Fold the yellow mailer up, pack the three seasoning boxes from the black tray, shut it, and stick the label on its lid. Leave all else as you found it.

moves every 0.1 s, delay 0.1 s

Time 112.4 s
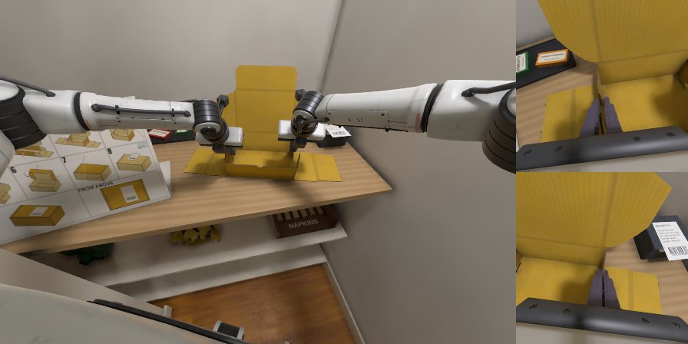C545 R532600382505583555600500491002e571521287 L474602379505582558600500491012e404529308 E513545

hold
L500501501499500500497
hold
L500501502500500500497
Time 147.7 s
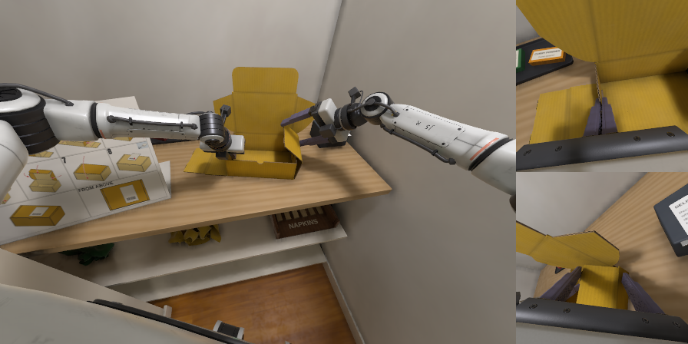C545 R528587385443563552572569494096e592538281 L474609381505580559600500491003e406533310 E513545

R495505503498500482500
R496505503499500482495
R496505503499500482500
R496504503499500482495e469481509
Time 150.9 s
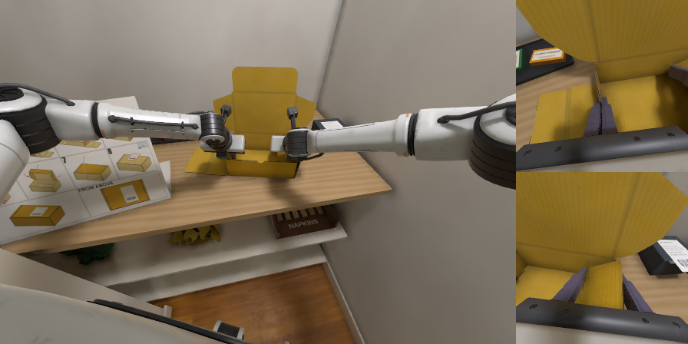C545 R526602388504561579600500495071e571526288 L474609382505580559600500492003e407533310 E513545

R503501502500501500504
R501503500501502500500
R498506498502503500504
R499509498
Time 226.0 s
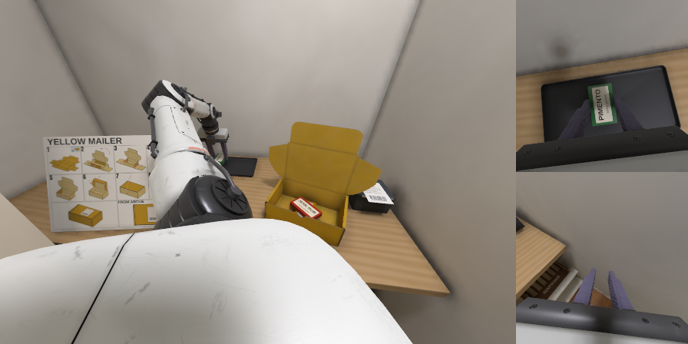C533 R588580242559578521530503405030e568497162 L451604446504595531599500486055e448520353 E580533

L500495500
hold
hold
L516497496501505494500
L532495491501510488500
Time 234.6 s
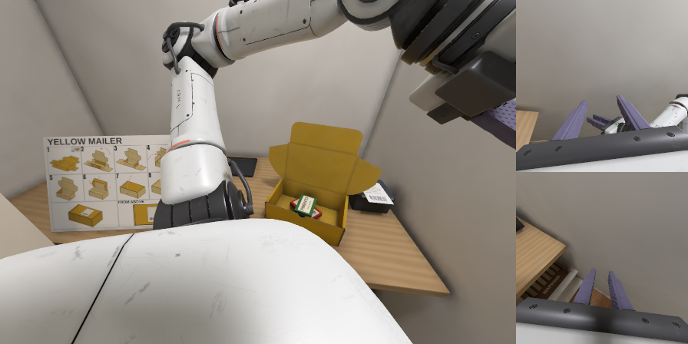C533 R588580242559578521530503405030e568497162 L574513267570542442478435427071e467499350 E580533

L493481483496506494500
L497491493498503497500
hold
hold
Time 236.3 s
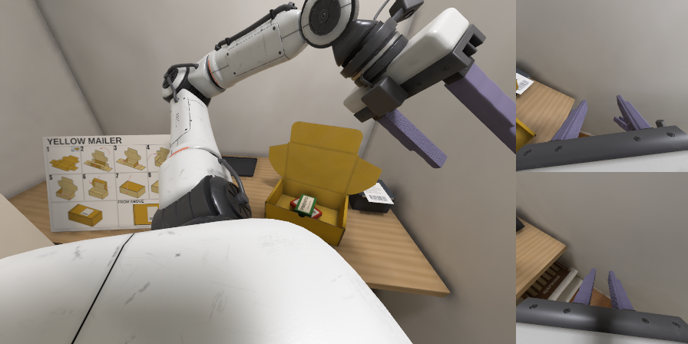C533 R588580242559578521530503405030e568497162 L571531308574561473525437426071e459520357 E580533

L489537553502479513500e500521506
L488535548502480512500e503519505
L488531542502481511500e506517505
L489527535502483510500e509515505
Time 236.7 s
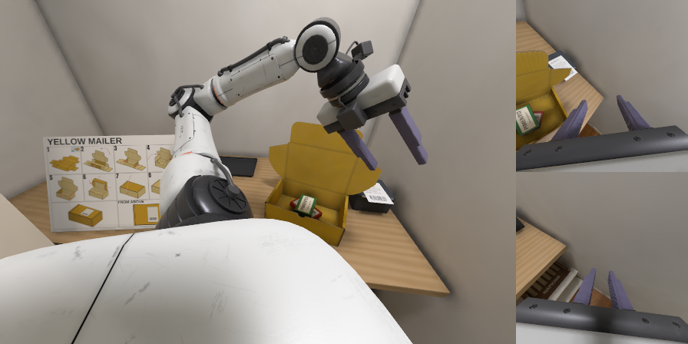C533 R588580242559578521530503405030e568497162 L567547330567574495556445438071e459529359 E580533

L491522529503485508500e511514505
L493516523503488506500e510511504
L494510515502492505500e507506503
L496506509501495503500e504504502
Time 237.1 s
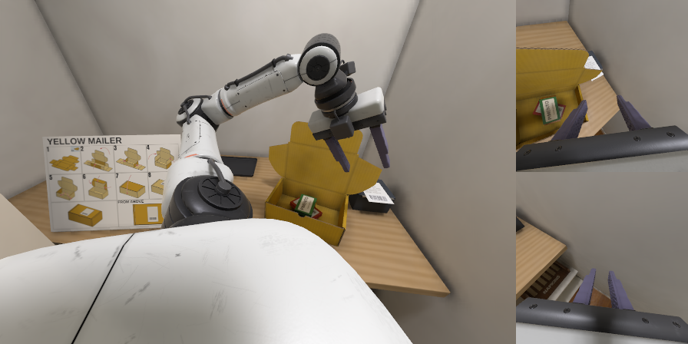C533 R588580242559578521530503405030e568497162 L564555342558581510573454449071e462533361 E580533

L498503504
hold
L500500500
hold
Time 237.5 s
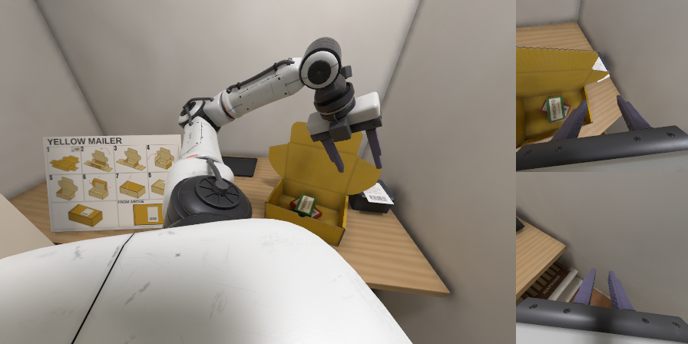C533 R588580242559578521530503405030e568497162 L563557343556582512575456451071e462533361 E580533

hold
L501501498
L505503491499502501500
L510505481497504501500
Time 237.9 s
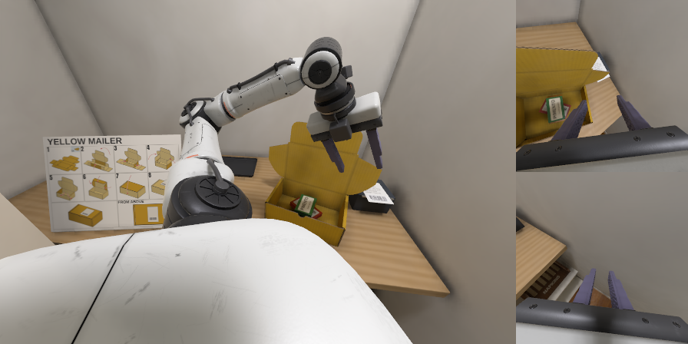C533 R588580242559578521530503405030e568497162 L563557342556582512575456451071e465535362 E580533

L514506471495506501500
L515506463495508501500
L515506459495508501500
L513505459495508501500
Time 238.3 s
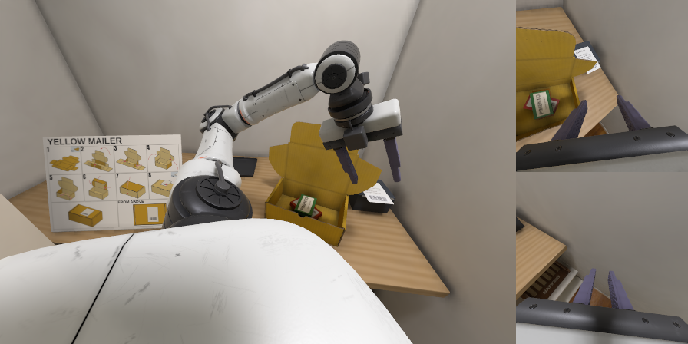C533 R588580242559578521530503405030e568497162 L569560328555583500571453447071e481542364 E580533

L511503463495508501500
L507502471497506501500
L504501482498504500500
L502500492
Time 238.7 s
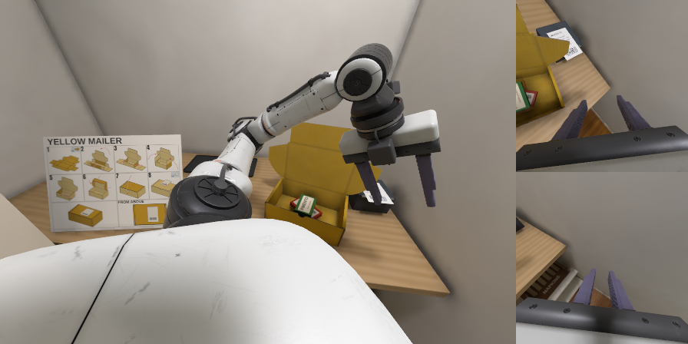C533 R588580242559578521530503405030e568497162 L573561314553584490566452443071e493547363 E580533

hold
hold
L519505492503500501500e529505495
L534509485505499501500e552510488
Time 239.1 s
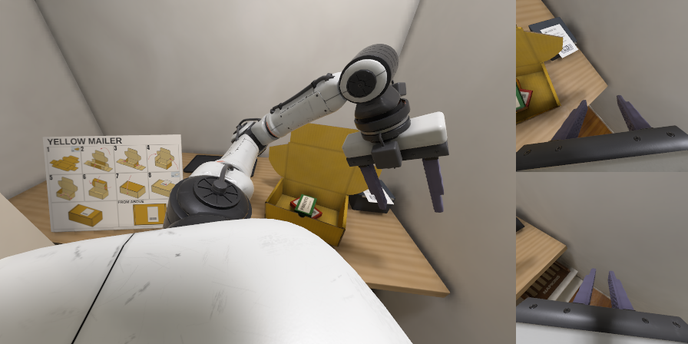C533 R588580242559578521530503405030e568497162 L575561313554584490565451442071e499548362 E580533

L526506488
hold
L500499501
L500500501
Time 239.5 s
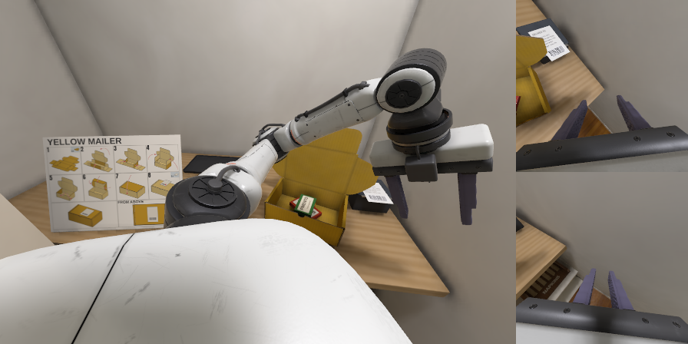C533 R588580242559578521530503405030e568497162 L583563309553585493566454441071e508550360 E580533

hold
hold
R500498500 L500497500
R500492500e500492500 L500491500e501491500
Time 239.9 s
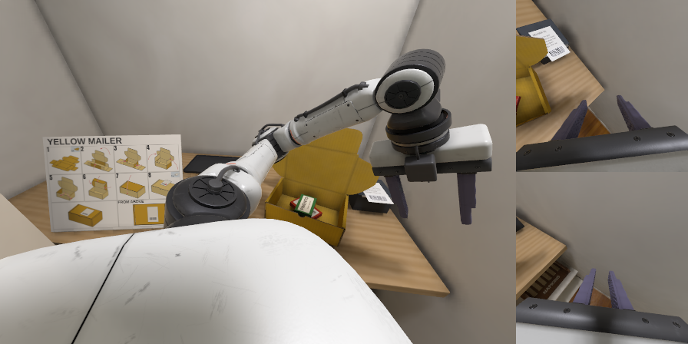C533 R588580242559578521530503405030e568497162 L583563309553585493566454441071e508550360 E580533

R500483500e500483500 L500484500e500483500
R500476500e500479499 L500478500e501479500
R500475500e499478498 L500476500e503478499
R500478500e499479499 L500477500e502478499
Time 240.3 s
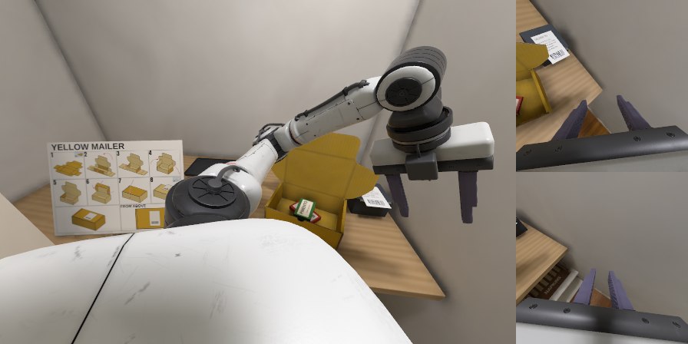C533 R588579242559578521530503405030e567495161 L583562309553585493566454441071e509548360 E580533

R500481500e500480500 L500480500e501480500
R500482500e501481501 L500482500e500481500
R500487500e502483503 L500487500e496482501
Re502491502 L500494500
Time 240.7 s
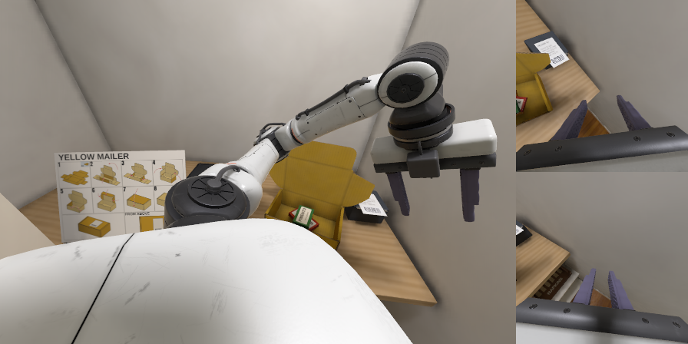C533 R588579242559578521530503405030e568495162 L583562309553585493566454441071e508548360 E580533

hold
hold
hold
hold
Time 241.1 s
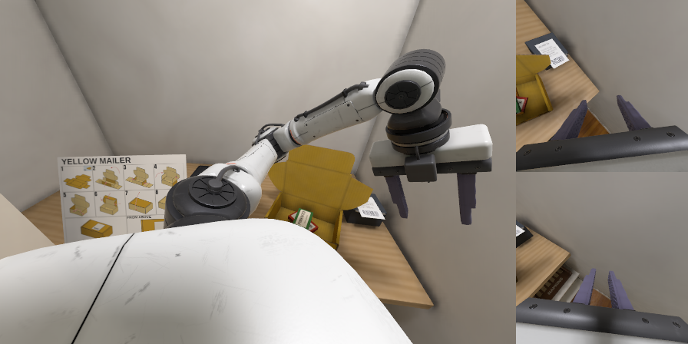C533 R588580242559578521530503405030e568497162 L583563309553585493566454441071e508549360 E580533

R500499500 B500500501
L500500500 B499500506
B498500516
B497500528
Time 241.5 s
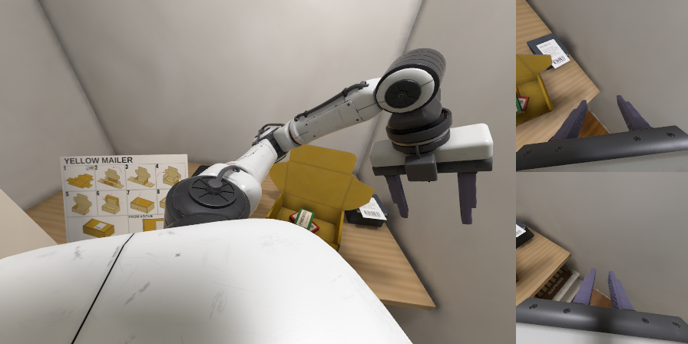C533 R588580242559578521530503405030e568497162 L583563309553585493566454441071e508550360 E580533

L499500501 B496500538
R500500501 B494500547
L499500501 B493500555
R499500501 B493499562
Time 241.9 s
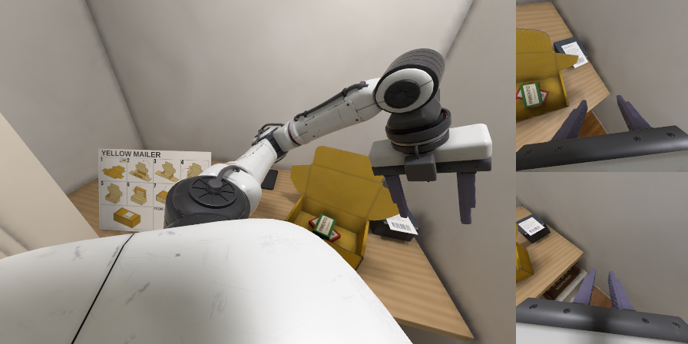C533 R588580242559578521530503405030e568497162 L583563309553585493566454441071e507549360 E580533

B492499568
B491499573
B491500576
B491500577
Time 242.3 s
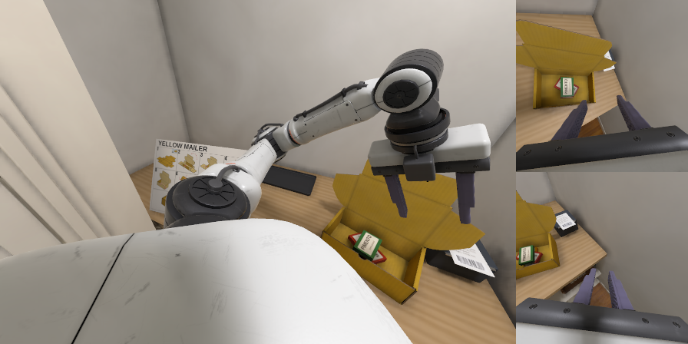C533 R588580242559578521530503405030e568497163 L583563309553585493566454441071e507549360 E580533

B491499576
L500500500 B492499574
B492499571
L500500500 B492500566
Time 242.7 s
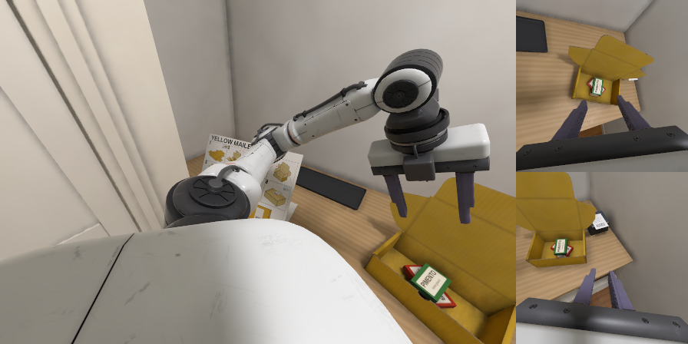C533 R588580242559578521530503405030e568497163 L583563309553584493566454441071e507549360 E580533

B493500560
B494500552
B495499544
L501500499 B496500534
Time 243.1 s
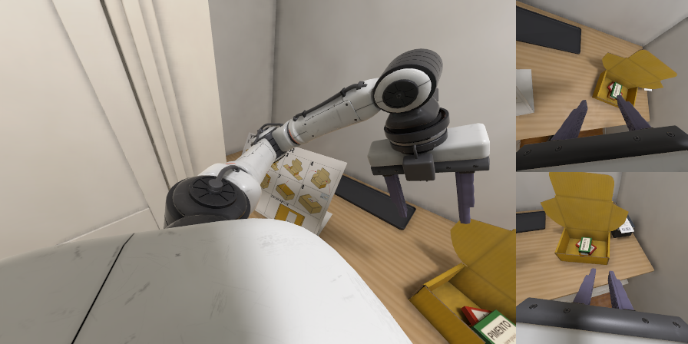C533 R588580242559578521530503405030e568497163 L583563309553584493566454441071e507549360 E580533

B497500524
R500500499 B499500513
L501500499
hold
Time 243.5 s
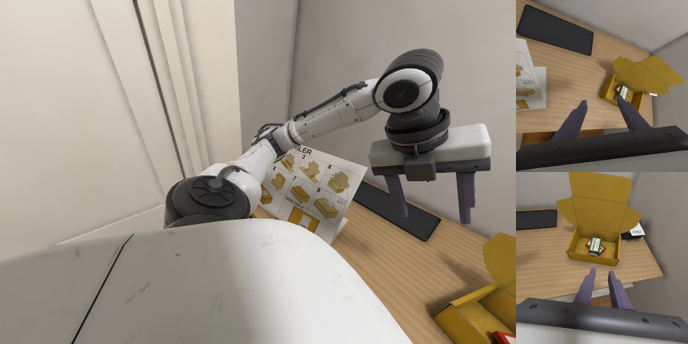C533 R588580242559578521530503405030e568497162 L583563309553584493566454441071e507550360 E580533

hold
hold
E499500
E488501
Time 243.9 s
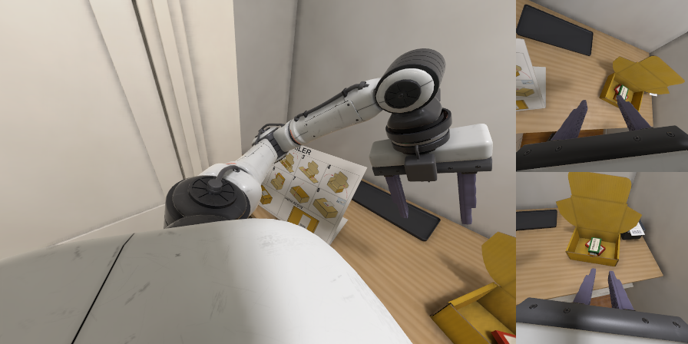C533 R588580242559578521530503405030e568497162 L583563309553585493566454441071e508550360 E580533

E465504
E435507
E404510
E377513
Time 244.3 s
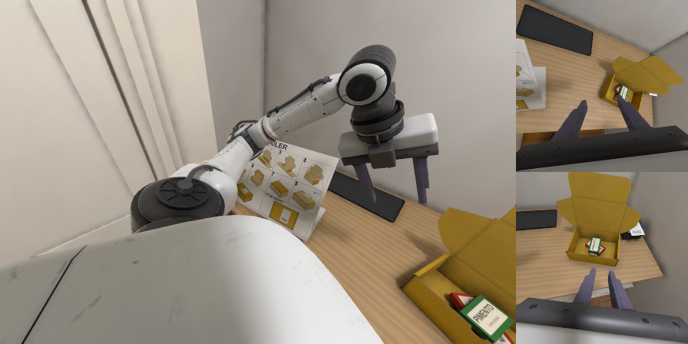C534 R582580263553578534551503414030e581496181 L562563327553585506578454458071e476549358 E566534

E358516
E347517
E346517
E353516
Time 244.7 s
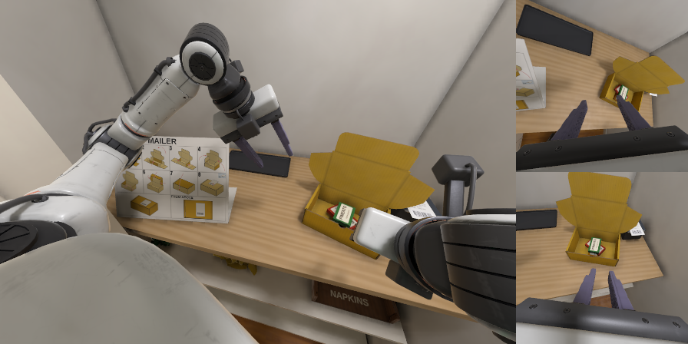C538 R545578307521578559593503463030e594495241 L490561345539585537588454514071e402547319 E529538

E369514
E393512
E423508
hold
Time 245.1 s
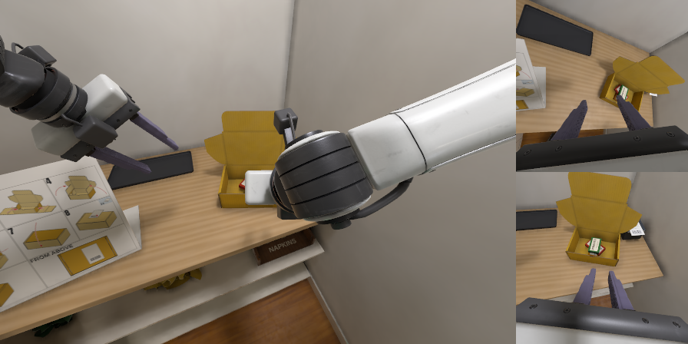C542 R501577320490578562599503513030e576494286 L434560327516585551570454555071e371546261 E500542

hold
hold
hold
hold
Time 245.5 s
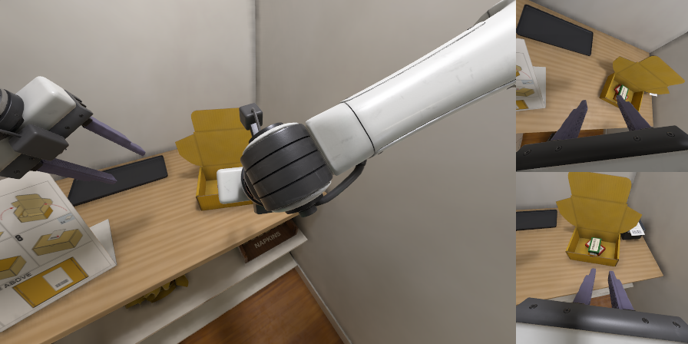C542 R495577320485578561598503520030e572493291 L428560322512585552566454559071e369546252 E496542

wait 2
R503510520499500500514
R505521541499501499500
R507525548498501499500
R506524547498501499500
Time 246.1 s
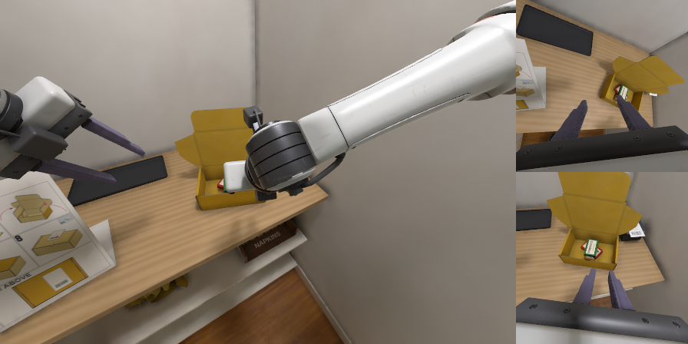C542 R496584334487579560598502519040e574500295 L428560322512585552566454560071e369546252 E496542

R507523546499501499500
R507524547499501499500e498518509
R506524548499501499500
R506523547499500499500
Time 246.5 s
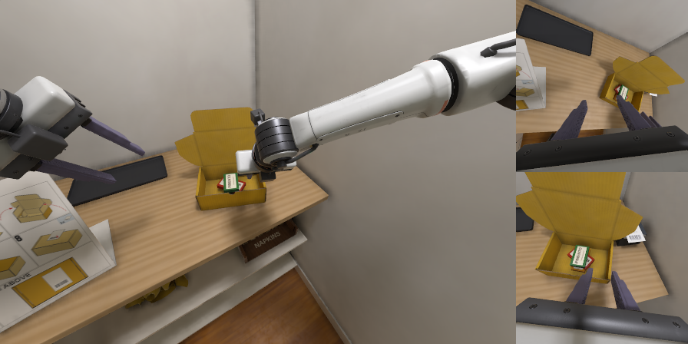C542 R499594355489581558599501517044e573509300 L428560322512585552566454559071e369546253 E496542

R506522544499500499500
R505520539499501500500
R503513526
R502506512
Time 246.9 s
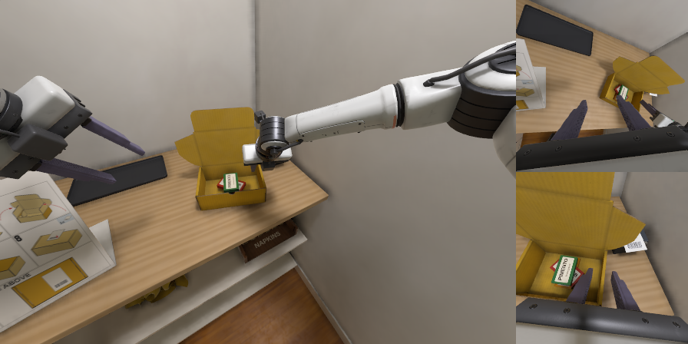C542 R501603371490582556599500516044e570517303 L428560322512585552566454560071e369546252 E496542

hold
R500500501
hold
hold
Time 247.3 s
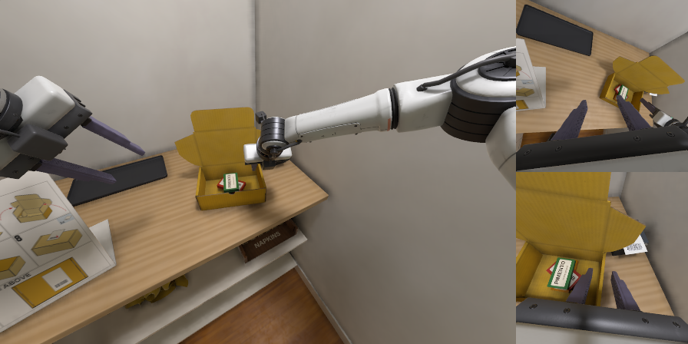C542 R501603372490582557599501516044e570518303 L428560322512585552566454559071e369546253 E496542

R500514500
R500528500500500499500
R500533500
R500530500
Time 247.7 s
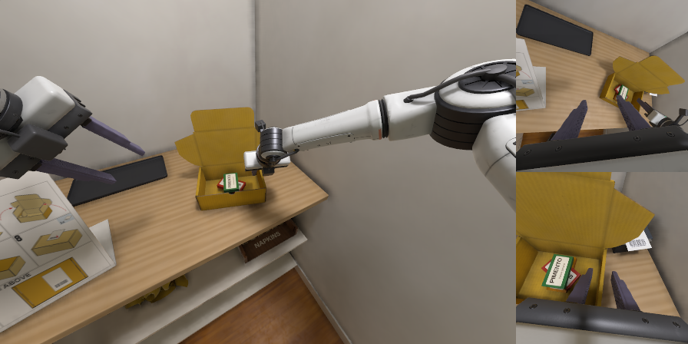C542 R501613372491582556599500516044e568523305 L428560322512585552566454560071e369546252 E496542

R501518500
R500506500
hold
R500500500500500500460
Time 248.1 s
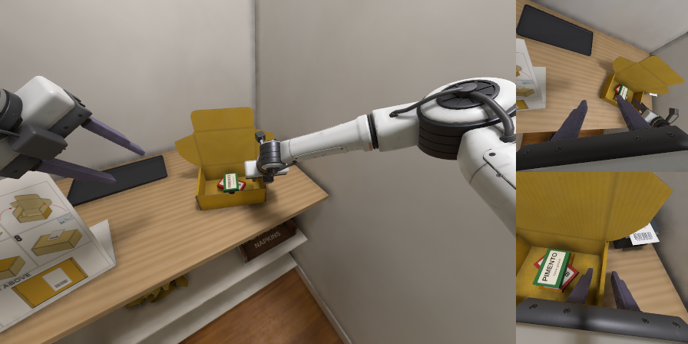C542 R501618372491582557599500516044e567526306 L428560322512585552566454559071e369546253 E496542

R500500500500500500460
R500500500500500500460
hold
R500500500500500500477
hold
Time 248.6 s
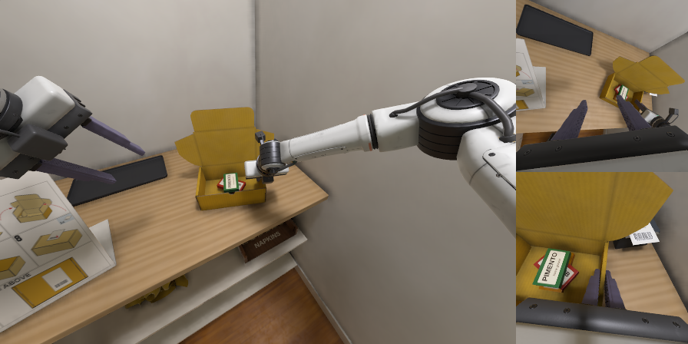C542 R501618372491582557599500516009e567526305 L428560322512585552566454559071e369546253 E496542

hold
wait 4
R495499489500502500500
R491499479500505500500
R488499474500506500500e487493500
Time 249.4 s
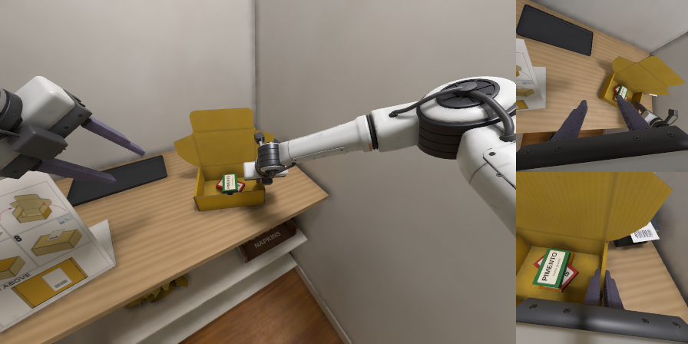C542 R500618367493582557599500512009e565526305 L428560322512585552566454560071e369546252 E496542

R488498475500506500500
R489499475500506500500
R489500475500506500500
R488499475500506500500
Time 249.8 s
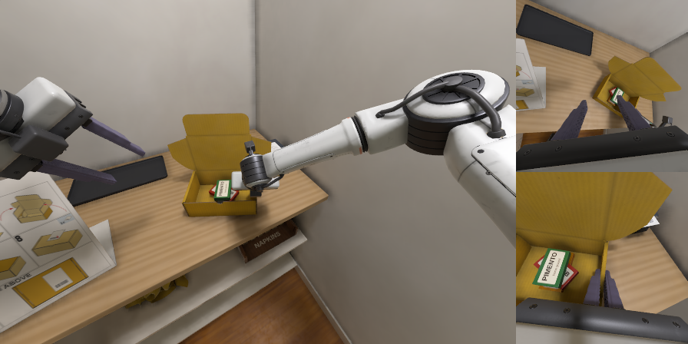C542 R495618356499582557600500502009e559524305 L428560322512585552566454560071e369546252 E496542

R489499477500505500531
R493500486500503500500
R498501496
R500501500
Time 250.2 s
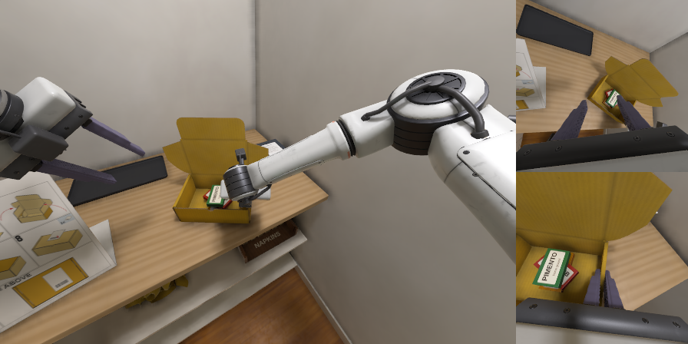C542 R491618350502582557600500496009e555524305 L428560322512585552566454559071e369546252 E496542

hold
hold
hold
hold
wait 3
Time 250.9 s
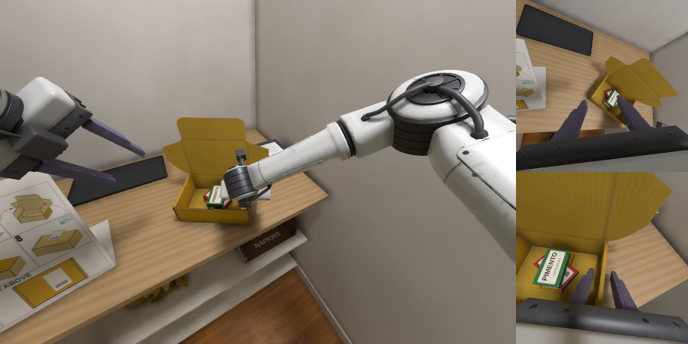C542 R492618350502582557600500497040e555525305 L428560322512585552566454559071e369546252 E496542

R501500500
hold
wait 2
E508500
E529499
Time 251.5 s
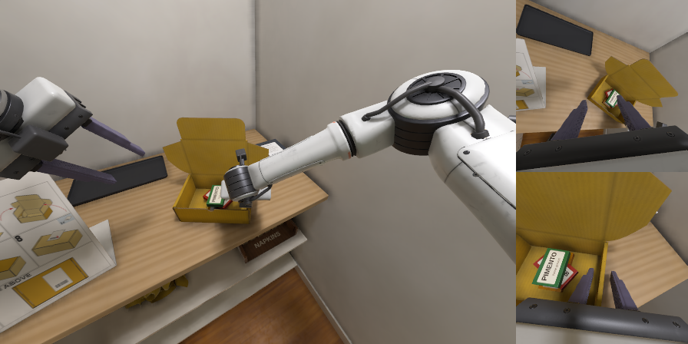C542 R493618350502582557600500496040e555524305 L428560323513585552566454559071e369546253 E496542

E555498
E568497
E560497
hold
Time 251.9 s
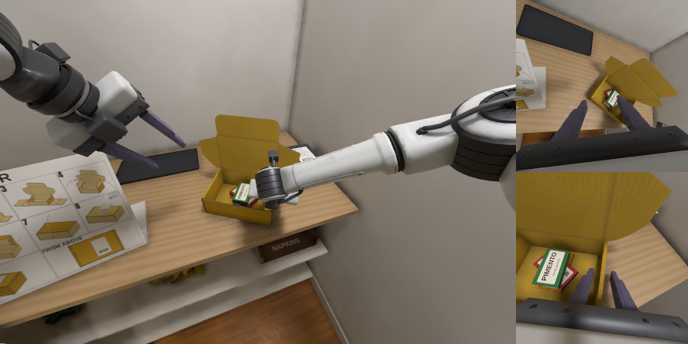C541 R522618348516582555596500472040e572525289 L453560337525585547579454541071e379546284 E510541

hold
hold
hold
hold
hold
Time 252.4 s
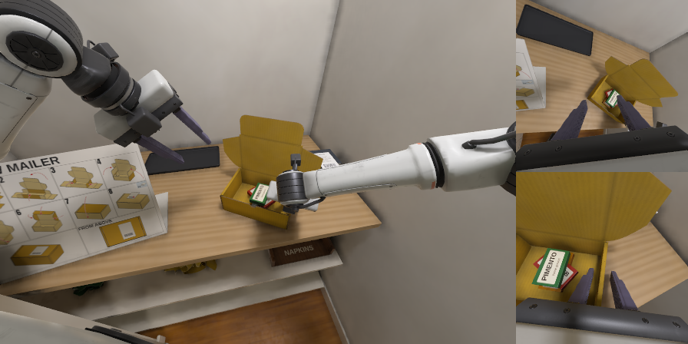C541 R529618346520582554594500466040e576525284 L460560340528585546581454536071e382547291 E514541

hold
R500486500 L507498504503507502460
R500472500 L515497509505514504460
R500467500 L517496510506516505460
R501469500500501501500 L517496510506515505500
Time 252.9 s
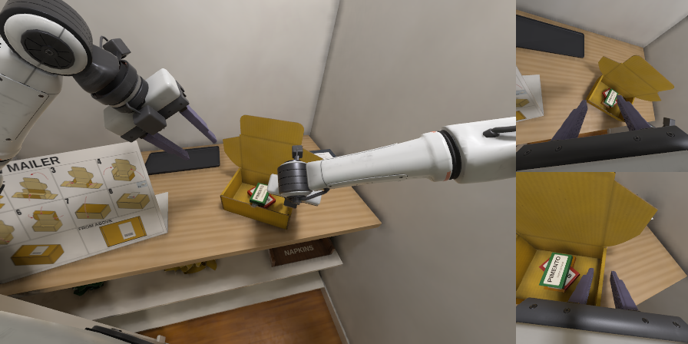C541 R529608346519582554594500466040e577519282 L465559342531583546588457519071e385547294 E514541

R502472502498506505500 L516496510506515504500
R504474504496511508500 L516496509506515504460
R504477504495513510500 L516497509506515504469
R504479505495513511500 L516497509506515504500
